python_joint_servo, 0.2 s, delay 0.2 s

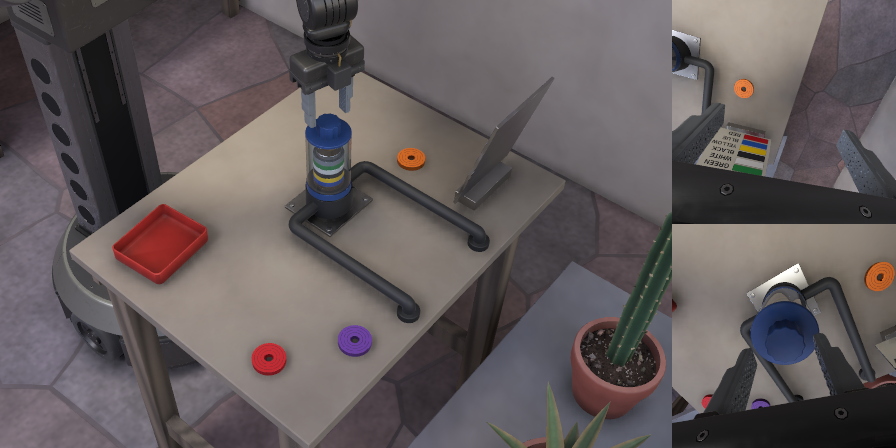R joints 114 -7 -118 57 -77 37 170, 612 -35 221, 0 0 -100, 31 95 0, 56. L joints 133 17 -132 77 -74 45 141, 590 251 326, 0 0 -100, 0 100 0, 110. Torso joints 692. Base. Camera 1276 -863 1119, -41 53 -74, 79 62 0
right.servo_j([1.988, -0.119, -2.062, 0.997, -1.345, 0.638, 2.972])
right.gripper.move(0.056)
left.servo_j([2.316, 0.292, -2.309, 1.342, -1.291, 0.793, 2.463])
left.gripper.move(0.110)
torso.move(0.692)
base.move(0.000, 0.000, 0.000)

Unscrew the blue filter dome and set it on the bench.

right.servo_j([1.907, -0.103, -1.959, 0.976, -1.411, 0.511, 3.012])
left.servo_j([2.317, 0.294, -2.307, 1.346, -1.291, 0.791, 2.465])
